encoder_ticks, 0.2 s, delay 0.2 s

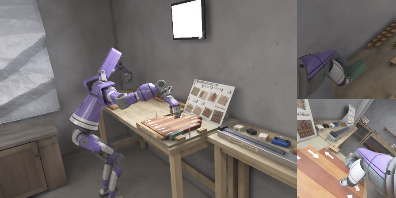R joints 127 98 -77 76 53 -87 57, 330 -743 126, 0 0 -100, 10 -99 0, 46, tips 15 16 125, 20 77 125, 4 77 125, -13 78 122. L joints 134 65 -83 49 97 -73 -24, 595 542 152, 0 0 -100, -99 12 0, 27, tips 16 -26 124, 21 -68 125, 4 -68 125, -12 -68 122. Torso joints 351. Base. Camera -526 -1993 703, 45 85 -28, 86 -49 -10
3491,3166,1172,2911,2653,1054,2692,46,15,16,125,20,77,125,4,77,125,-13,78,122,3568,2783,1103,2601,3148,1223,1776,27,16,-26,124,21,-68,125,4,-68,125,-12,-68,122,351,0,0,2048

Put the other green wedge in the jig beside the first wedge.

3491,3167,1172,2910,2653,1055,2691,46,15,16,125,20,78,125,4,77,125,-13,77,122,3568,2783,1103,2603,3147,1223,1776,13,15,-53,115,20,-52,120,4,-60,123,-13,-64,121,351,-1,-5,2048
